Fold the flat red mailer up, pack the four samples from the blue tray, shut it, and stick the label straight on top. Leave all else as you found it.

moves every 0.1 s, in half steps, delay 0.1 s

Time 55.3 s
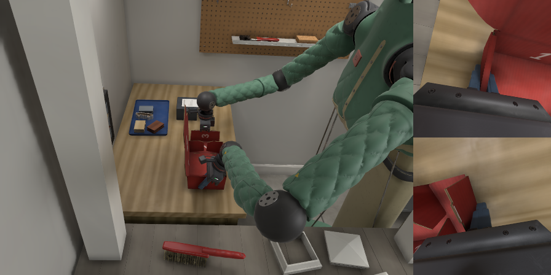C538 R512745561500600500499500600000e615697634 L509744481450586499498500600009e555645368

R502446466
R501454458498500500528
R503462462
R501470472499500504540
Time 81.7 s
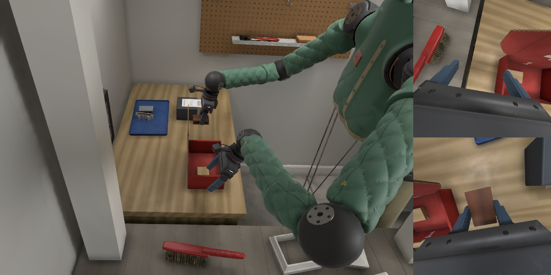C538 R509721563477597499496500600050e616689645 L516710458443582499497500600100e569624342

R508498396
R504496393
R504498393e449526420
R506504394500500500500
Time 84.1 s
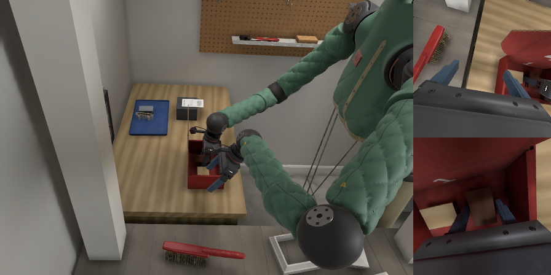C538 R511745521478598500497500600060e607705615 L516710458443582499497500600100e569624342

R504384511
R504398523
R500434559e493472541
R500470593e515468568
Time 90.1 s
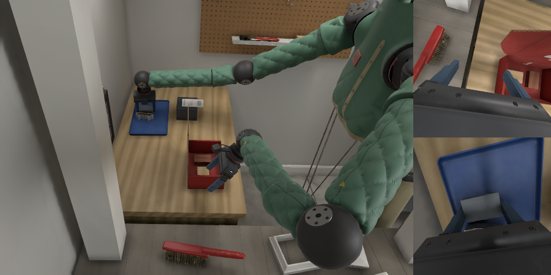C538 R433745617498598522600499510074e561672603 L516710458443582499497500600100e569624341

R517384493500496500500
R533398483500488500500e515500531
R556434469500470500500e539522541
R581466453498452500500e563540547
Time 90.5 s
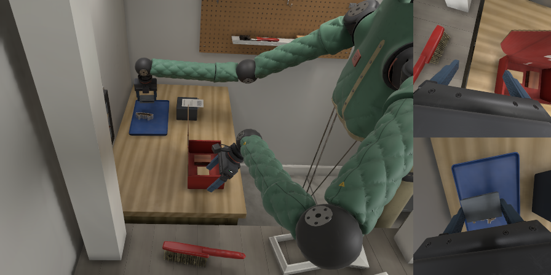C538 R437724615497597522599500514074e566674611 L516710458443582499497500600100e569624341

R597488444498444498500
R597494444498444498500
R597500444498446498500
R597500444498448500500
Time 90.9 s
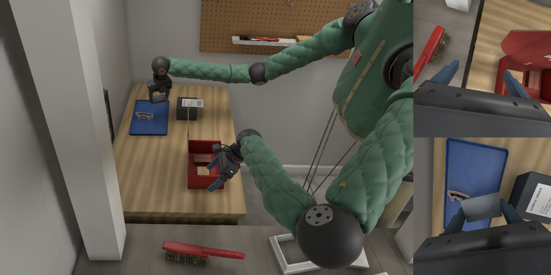C538 R453720606490597520589500546074e584684623 L516710458443582499497500600100e569624341

R600500440500446500500e565518546
R597500442500446498500
R599500442498444498500
R599500442498444500500
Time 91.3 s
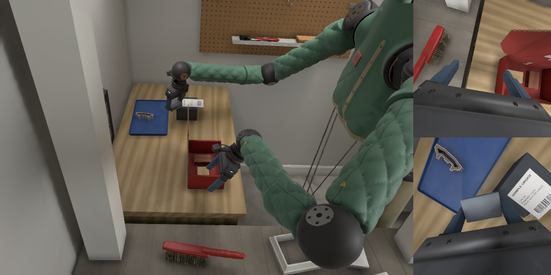C538 R475720592482597514561500579074e600688634 L516710458443582499497500600100e569624341

R599500442498444500500
R600500438500444498500
R593498431500442498500
R585500421498444498500
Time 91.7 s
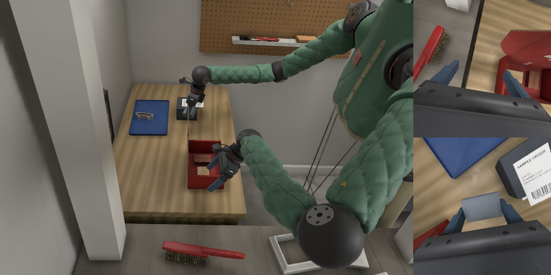C538 R496720579478597506524500597074e613688644 L516710458443582499497500600100e569624342

R563498409498464500500
R546500398500484500500e480522462
R525498391
R512498386
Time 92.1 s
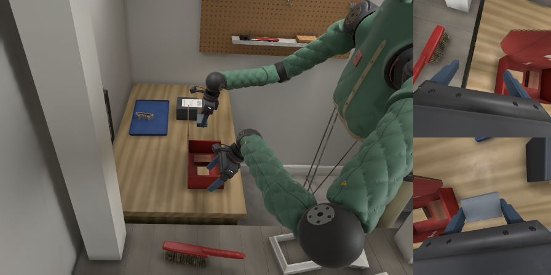C538 R510721561478598500497500600074e615690643 L516710458443582499497500600100e569624342

R506496385
R506496385
R507496388
R505496389
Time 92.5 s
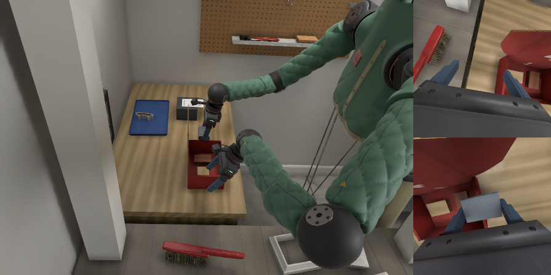C538 R511721536478598500497499600074e606697627 L516710458444583499497500600100e569624342

R505496389
R505500389e456516413
R507506392
R505508401
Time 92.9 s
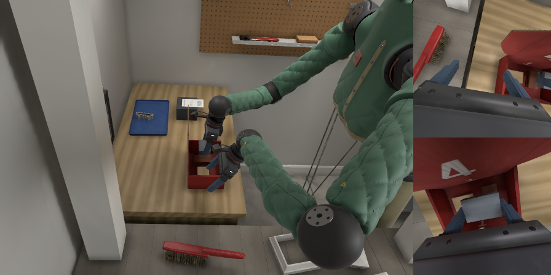C538 R512721512478598500497499600074e598703608 L516710458443582499497500600100e569624342

R504506440
R503500480
hold
hold
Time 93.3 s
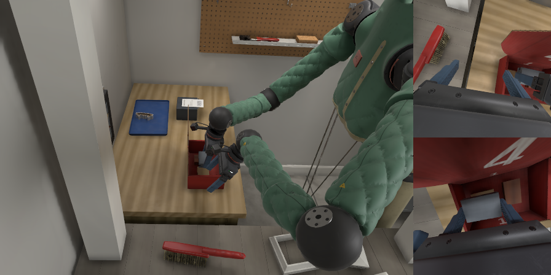C538 R513723497478598500497499600074e594705597 L516710458444583499497499600100e569624342

hold
hold
hold
R500498502
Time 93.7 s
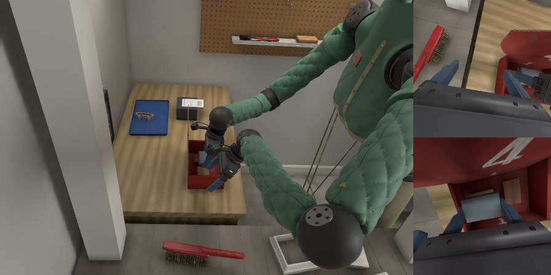C538 R513723498478598500497500600074e594705597 L516710458443582499497500600100e569624342

hold
hold
hold
hold
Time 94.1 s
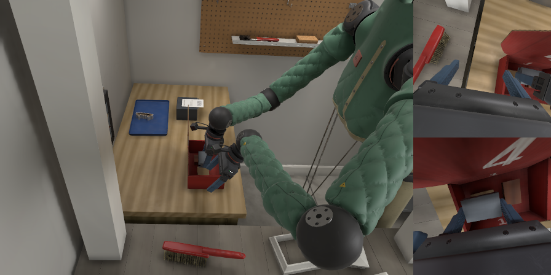C538 R512723498478598500497499600074e594705597 L516710458443582499497500600100e569624342

R502540502498498500500
R502580502
R504582503
R502554502500500500510
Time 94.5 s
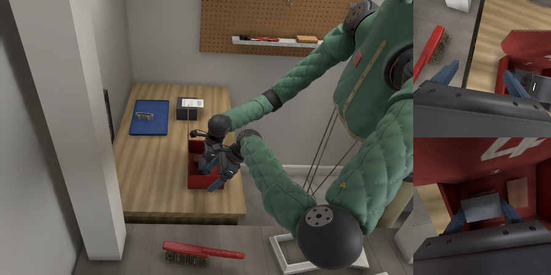C538 R512734498479598499496500600074e598706598 L516710458443583499497500600100e569624342

R502528502500500500500
hold
hold
hold
hold
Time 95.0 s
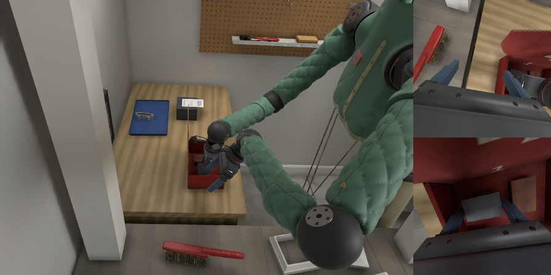C538 R512740498479598499496500600084e600708597 L516710458443582499497500600100e569624342

R504450503e478488500
R505408507500500500472e467480502
R503404529e473478518
R502428557
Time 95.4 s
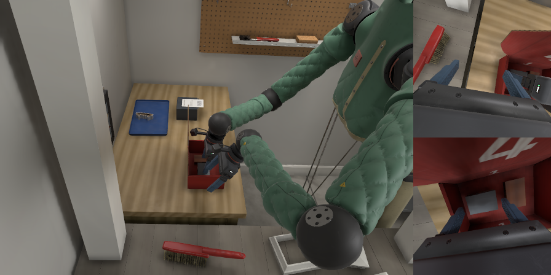C538 R513728499479598499496500600084e597706598 L516710458443582499497499600100e569624342

R501460585
R498484603
R497498611
R497498613
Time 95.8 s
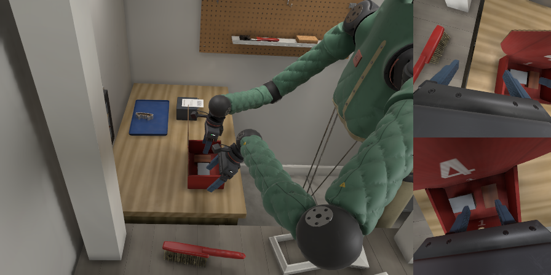C538 R512721515479598499496500600056e599702611 L516710458443582499497500600100e569624342

R496498613
R497498609e529468576
R497498609
R494498613
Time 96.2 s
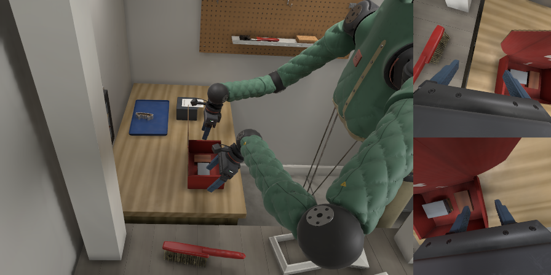C538 R511721542479598499496500600056e607697629 L516710458443582499497500600100e569624342

R493500608
R483498609
R462496601500502500500
R442498587500504500500
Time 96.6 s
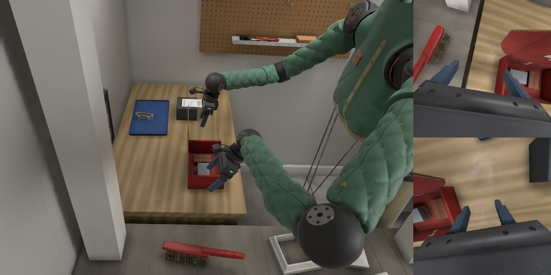C538 R508721565479598499496500600056e615689644 L516710458443582499497500600100e569624342

R421498567500504500500
R409498553502504500500
R405496544502506502500
R403496542500506502500
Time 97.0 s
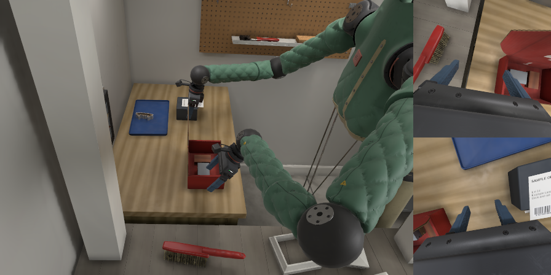C538 R490721580479598500499500600056e610685646 L516710458444583499497500600100e569624342

R401496542500506502500
R399496543
R404498540502504500500
R402496540502506500500e420474458
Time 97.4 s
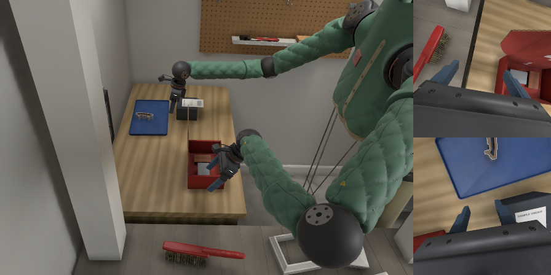C538 R471721588479598500502501600056e597682640 L516710458443583499497500600100e569624342

R402496540500506502500e418470455
R401496544500506502500e417468451
R401502542502504502500
R408514539502504502500
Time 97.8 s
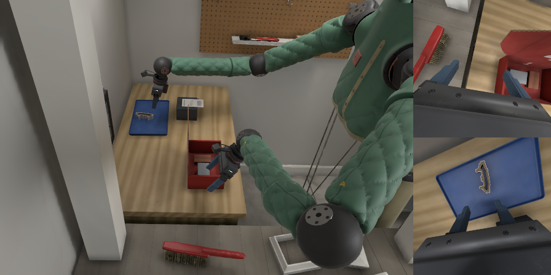C538 R446722598479598501507501600056e582676632 L516710458444583499497500600100e569624342

R435546525502504502500
R467574513
R489556504
R500516500
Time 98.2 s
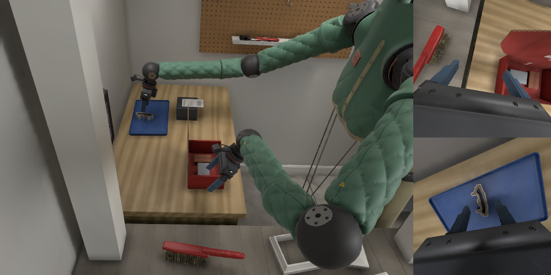C538 R434733603479598502509500600056e572673623 L516710458444583499497500600100e569624342

hold
R504498501500500500500
hold
R502502500
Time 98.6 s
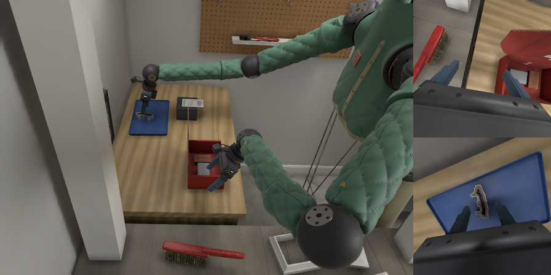C538 R434734603478598502509500600056e572673622 L516710458443582499497500600100e569624341

R502522500
R504542501500498500500
R504548499
R502540498
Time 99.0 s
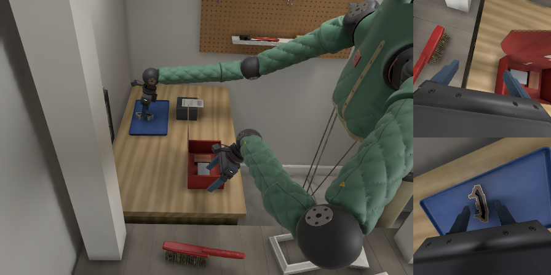C538 R434740603479598502508500600056e571674620 L516710458444583499497500600100e569624341

R502520500
hold
hold
R504498501500500500461
hold
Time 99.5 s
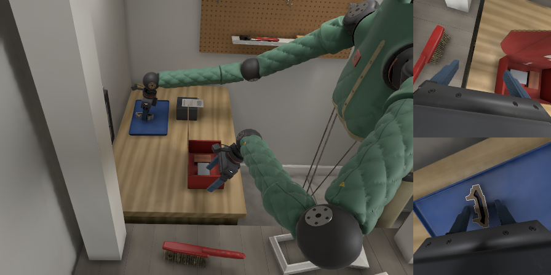C538 R434745603479598502508500600056e571675618 L516710458443582499497500600100e569624341

hold
R502496500
hold
hold
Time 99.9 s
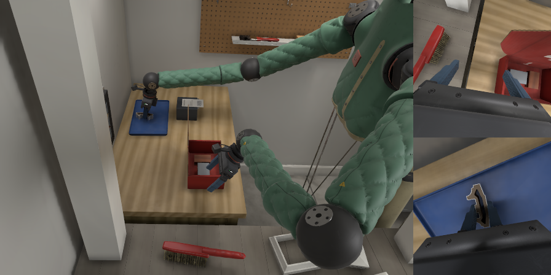C538 R434745603479598502508500600024e571676618 L516710458443582499497500600100e569624341

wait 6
R502450500
R504406499e489474516
R515388496e494472525
R530400489e504484525
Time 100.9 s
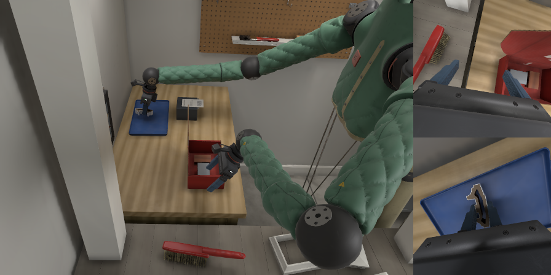C538 R434738603478598502508500600024e572674622 L516710458444583499497500600100e569624341

R557428477500498500500e523502528
R583462466500496500500
R599486458498494500500
R601496457498494500500
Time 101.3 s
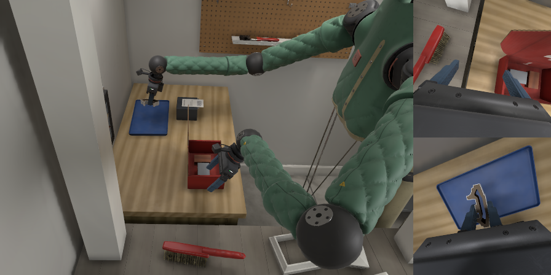C538 R445720599478598502507499600024e580674631 L516710458443582499497500600100e569624341

R603500457
R599500458498496498500
R601500459498494498500
R599500456
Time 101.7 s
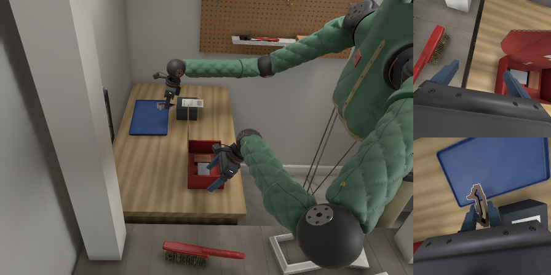C538 R467720590478598501503500600024e595680639 L516710458443582499497500600100e569624341

R601502459500496500500e549514521
R601502457500494500500
R601500459
R598500452498496498500
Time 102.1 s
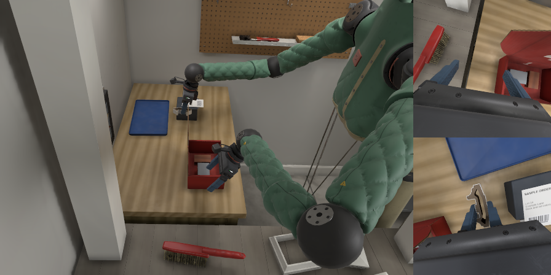C538 R488720581478597500499500600024e608683645 L516710458443582499497500600100e569624342

R589500442500496498500
R576500428500496500500
R556500410
R534498400
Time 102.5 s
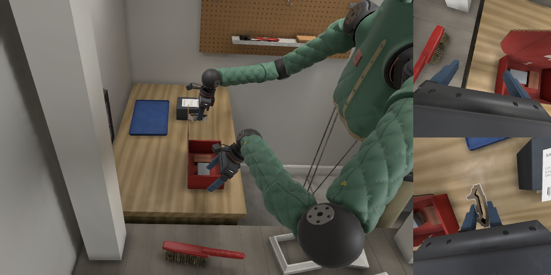C538 R505720570478598500497500600024e616687646 L516710458443582499497500600100e569624342

R519498394
R508498394
R504496395
R504498393e451526422
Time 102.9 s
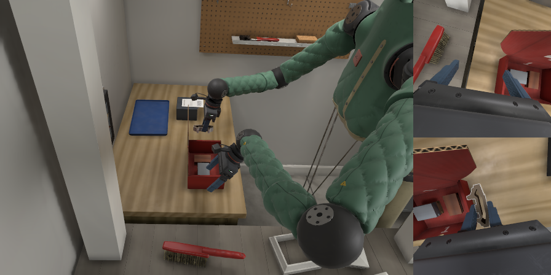C538 R511721546478598499496500600024e610695633 L516710458444583499497500600100e569624342

R506506394
R504508405
R504506442
R503502484
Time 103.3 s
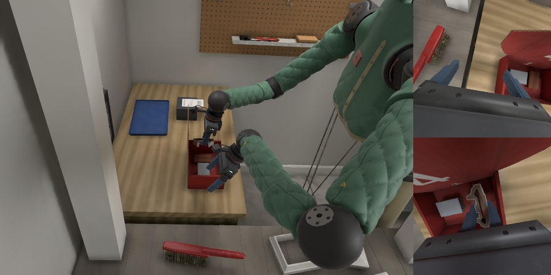C538 R511722526478598499497500600024e602701617 L516710458443582499497500600100e569624342

R504498503
hold
hold
hold
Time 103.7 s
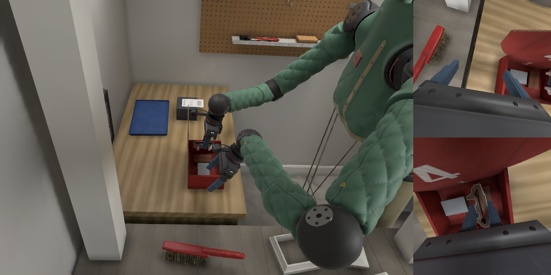C538 R512723521478598499496500600024e602701615 L516710458443582499497500600100e569624342

R500498502
hold
R502498502
hold
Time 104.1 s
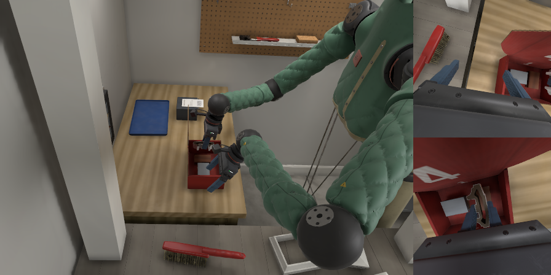C538 R512723521478598499496500600024e602701615 L516710458444583499497499600100e569624342

hold
R502540502
R500580502500500498500
R500580502
R500554500500500500510
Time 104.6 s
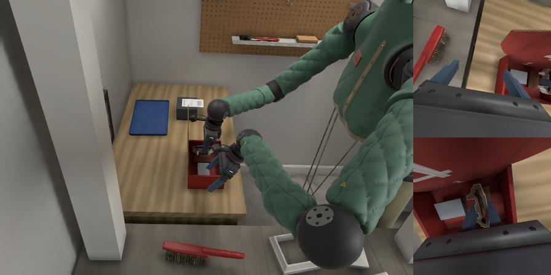C538 R512732521479598499496500600024e604703615 L516710458443582499497500600100e569624342

R504528501500500502509
hold
R502496502
hold
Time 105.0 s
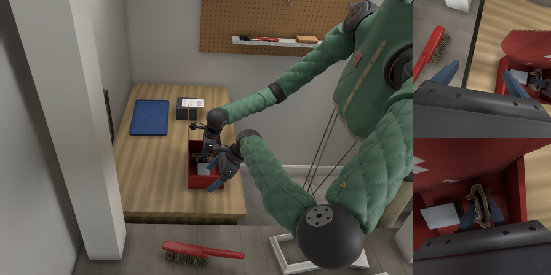C538 R511740521479598499496500600034e607704615 L516710458443582499497500600100e569624342

hold
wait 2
R504458503
R504418503500498500540e469482505
R501400506498498502540e466476510
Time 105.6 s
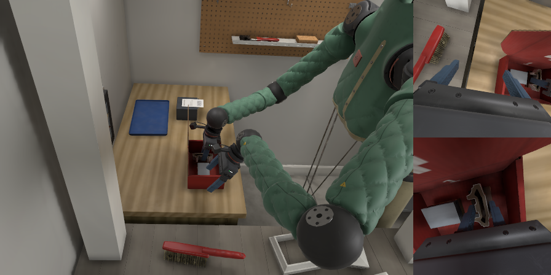C538 R511737521479598499496500600033e606704615 L516710458444583499497500600100e569624342

R498404512495496505540 L499492506500502500500
R490406523487488514540 L489472529506510501500
R482412533481482525540 L478450555514520502500
R477416539479478529500 L472438566516524501500
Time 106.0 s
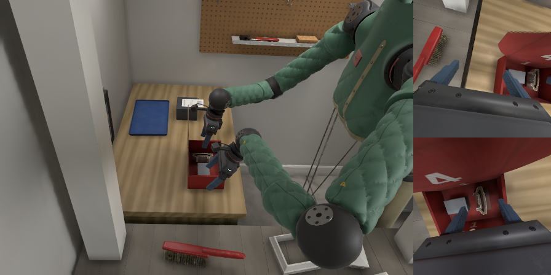C538 R510716523473596494492504600079e602699620 L514708460443582502501498600100e568623342

R475414540477478528500 L470436568516526503500e478468512
R475416540477480528500 L470438566518526503500
R471420538479476529500 L467442563518528501500
R454440529482468521500 L451460546512536500500
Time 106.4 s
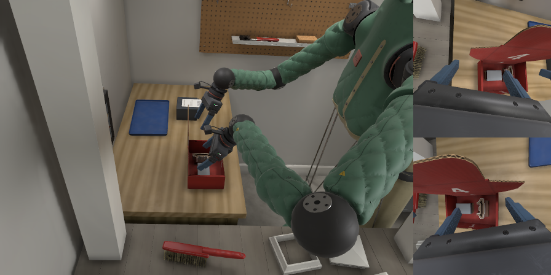C538 R505698532457586473474517595100e608693634 L508695474444580523519486597100e565617344

R440468518488464512500 L441480526508540501500e482462511
R454484510493474507500 L455492512506528501500
L485496503
L502496498
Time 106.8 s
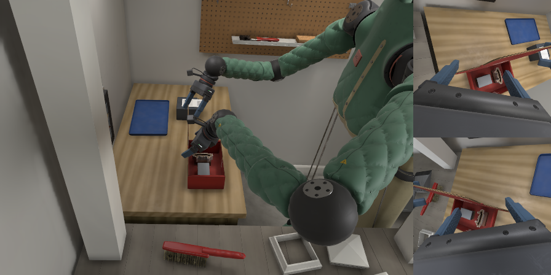C538 R495690536455578456453521585100e607687642 L498690481451578540541480589100e563611345

L506494499
hold
hold
Re497512483
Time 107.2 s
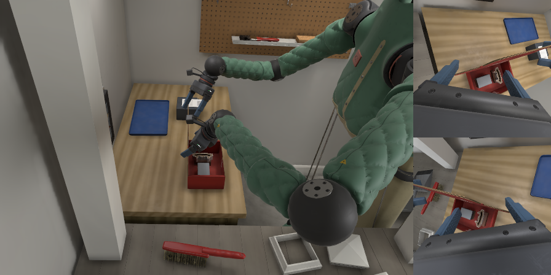C538 R495689536456577455451521585100e607687642 L497690482452577542543479588100e563610344

Re505534462
Re512550445
Re513556435
Re512554431
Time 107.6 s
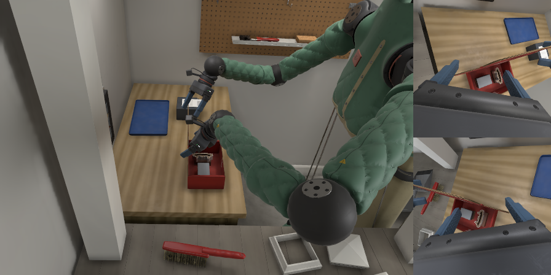C538 R494690536456577455451522584100e609693636 L497690482452578542543479588100e563611344

Re513554427
Re511548425
Re509546424
Re508542422
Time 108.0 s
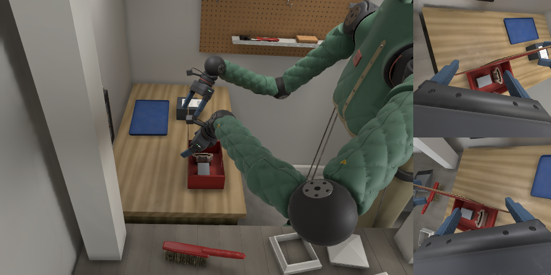C538 R495690536456577455451522584100e614704622 L497690481452577542543479588100e563610344

Re508540418
Re506536418
Re505534416
Re503530413
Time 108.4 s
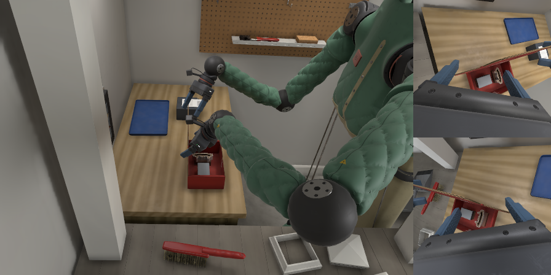C538 R494690536456577455451522584100e617713605 L497690481452577542543479588100e563611344

Re501524413
Re501522411
Re499518411
Re497514410
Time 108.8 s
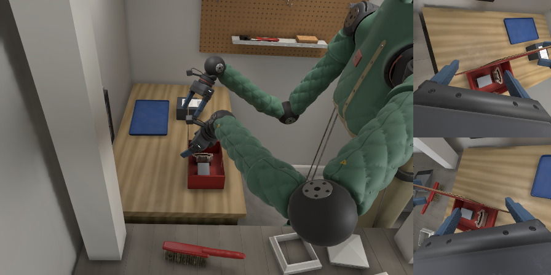C538 R494690536456577454451522584100e619719587 L497690481452577542543479588100e563611344

Re496510416
Re495504438
hold
hold
